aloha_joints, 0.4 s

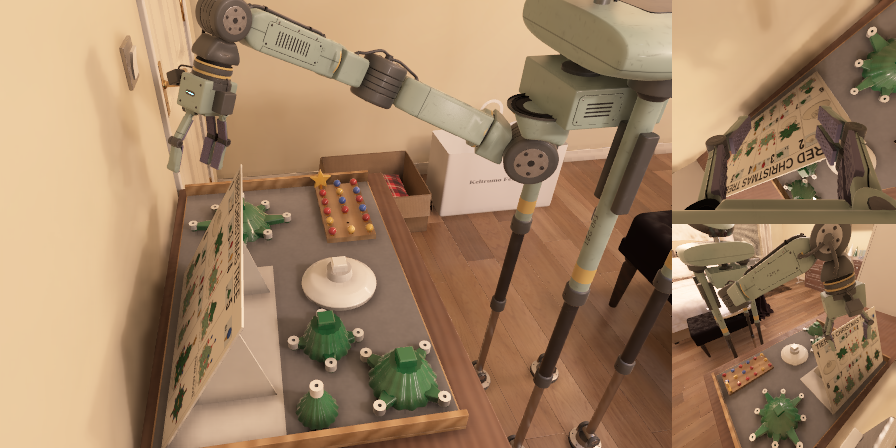R joints 22 111 -71 48 95 -96 -110, 916 87 320, 32 19 -93, -57 -74 -35, 82. Torso joints 597. Base. Camera 798 901 756, -13 -80 -59, -99 16 0
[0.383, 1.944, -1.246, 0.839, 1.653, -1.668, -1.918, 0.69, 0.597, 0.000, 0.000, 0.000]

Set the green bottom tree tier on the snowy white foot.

[0.471, 1.959, -1.273, 0.843, 1.635, -1.784, -1.732, 0.38, 0.598, 0.000, 0.000, 0.000]
